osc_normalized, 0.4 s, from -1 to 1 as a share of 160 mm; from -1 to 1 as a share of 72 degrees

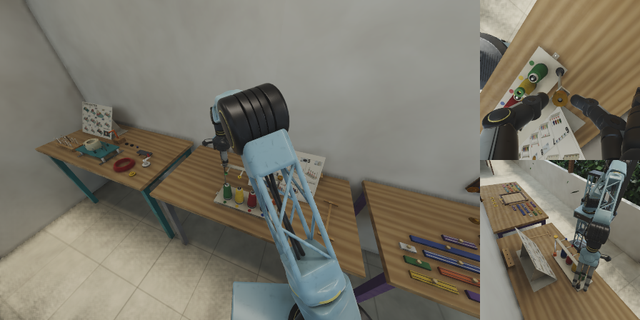R 734 326 235, 0 0 -100, 96 29 0, 36, tips 0 -31 176, 30 123 159, 0 28 178, -30 124 157. Base. Camera 25 207 827, 77 3 -64, 3 -100 0

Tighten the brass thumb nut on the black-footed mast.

[0.001, -0.004, -0.033, 0.000, 0.000, 0.000, 0.53, 0.000, 0.000, 0.000, 0.000, 0.000, 0.000, 0.000, 0.000, 0.000, 0.000, 0.000, 0.000, 0.000, 0.000, 0.000]
